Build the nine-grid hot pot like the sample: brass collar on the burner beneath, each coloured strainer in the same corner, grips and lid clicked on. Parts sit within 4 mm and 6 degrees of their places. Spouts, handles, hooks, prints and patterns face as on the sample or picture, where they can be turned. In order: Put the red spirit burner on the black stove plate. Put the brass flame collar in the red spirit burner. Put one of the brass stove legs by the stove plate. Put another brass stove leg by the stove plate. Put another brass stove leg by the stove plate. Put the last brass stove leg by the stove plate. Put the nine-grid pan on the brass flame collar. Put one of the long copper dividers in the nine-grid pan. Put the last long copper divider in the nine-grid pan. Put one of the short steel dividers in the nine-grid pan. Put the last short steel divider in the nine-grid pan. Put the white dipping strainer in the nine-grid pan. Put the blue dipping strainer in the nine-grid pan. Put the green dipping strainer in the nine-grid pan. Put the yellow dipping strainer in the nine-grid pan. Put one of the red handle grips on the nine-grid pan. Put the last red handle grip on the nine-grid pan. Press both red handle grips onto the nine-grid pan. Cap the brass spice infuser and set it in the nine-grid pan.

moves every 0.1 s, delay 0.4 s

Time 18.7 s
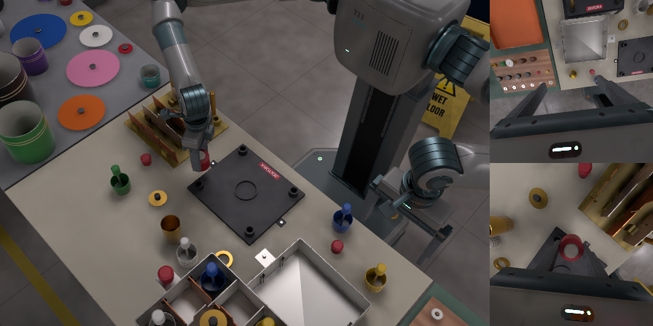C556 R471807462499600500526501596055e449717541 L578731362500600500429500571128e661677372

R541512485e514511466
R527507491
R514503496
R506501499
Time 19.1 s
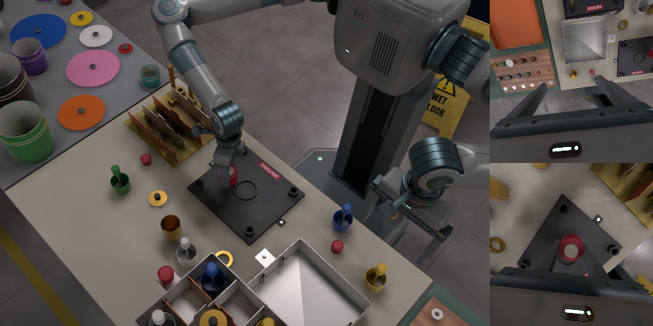C556 R492813453499600500526500596055e453723524 L578731362500600500429500571128e661677372

hold
hold
hold
hold
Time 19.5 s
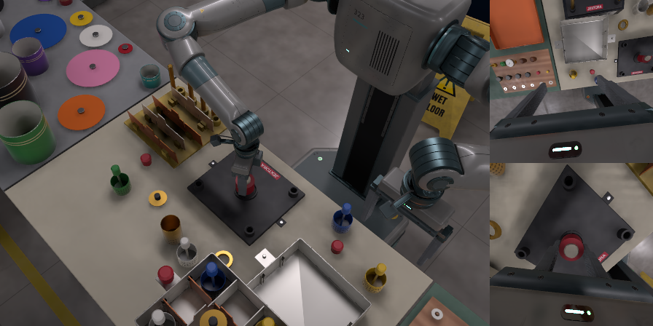C556 R503817448499600500526501596055e456725516 L578731362500600500430500571128e661677372

hold
R499499502
hold
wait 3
R500504502
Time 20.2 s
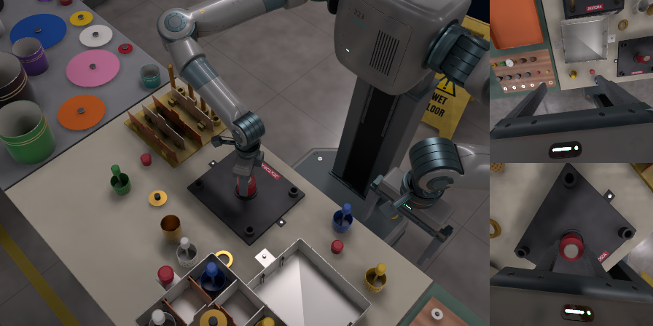C556 R503817448500600499526501596055e456726515 L578731362500600500429500571128e661677372

R500509503
R500512503
R501511503
R501507502
hold
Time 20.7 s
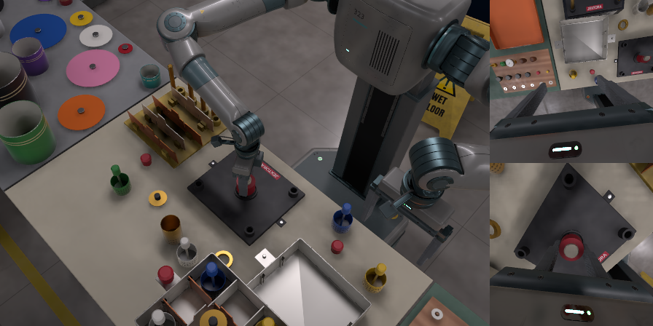C556 R503818448499600500526501596055e456726516 L578731362500600500429500571128e661677372

R500501501
hold
hold
R500500501500500500518 L491499504500498500460
